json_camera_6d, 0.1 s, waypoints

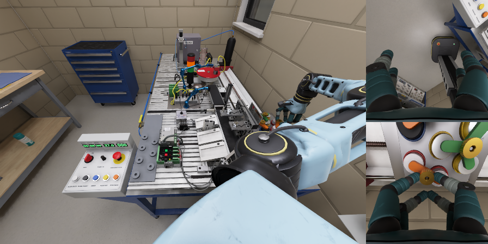R 533 -7 649, 1 69 72, -6 -72 69, 19, tips 19 -18 131, 19 18 131, -19 7 128, -19 -5 127. L -445 234 144, 0 70 72, 70 -51 50, 112, tips 19 66 131, 19 -66 131, -19 -66 131, -19 66 131. Base. Head -46 46. Camera 571, 0 -70 -72
{"right": {"position": [0.533, -0.007, 0.649], "rotation": [-0.998, 0.044, -0.035, -0.056, -0.719, 0.693], "gripper": 0.019, "thumb": [0.019, -0.018, 0.131], "index": [0.019, 0.018, 0.131], "middle": [-0.019, 0.007, 0.128], "ring": [-0.019, -0.005, 0.127]}, "left": {"position": [-0.445, 0.234, 0.144], "rotation": [-0.717, -0.500, 0.487, 0.698, -0.514, 0.499], "gripper": 0.112, "thumb": [0.019, 0.066, 0.131], "index": [0.019, -0.066, 0.131], "middle": [-0.019, -0.066, 0.131], "ring": [-0.019, 0.066, 0.131]}, "base": [0.000, 0.000, 0.000], "head": [-0.799, 0.800]}

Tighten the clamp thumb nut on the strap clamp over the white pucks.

{"right": {"position": [0.531, -0.014, 0.653], "rotation": [-0.833, 0.400, -0.381, -0.553, -0.600, 0.579], "gripper": 0.032, "thumb": [0.019, -0.024, 0.131], "index": [0.019, 0.024, 0.131], "middle": [-0.019, 0.019, 0.130], "ring": [-0.019, -0.019, 0.130]}, "left": {"position": [-0.445, 0.234, 0.144], "rotation": [-0.716, -0.500, 0.487, 0.698, -0.515, 0.498], "gripper": 0.112, "thumb": [0.019, 0.066, 0.131], "index": [0.019, -0.066, 0.131], "middle": [-0.019, -0.066, 0.131], "ring": [-0.019, 0.066, 0.131]}, "base": [0.000, 0.000, -0.001], "head": [-0.802, 0.794]}
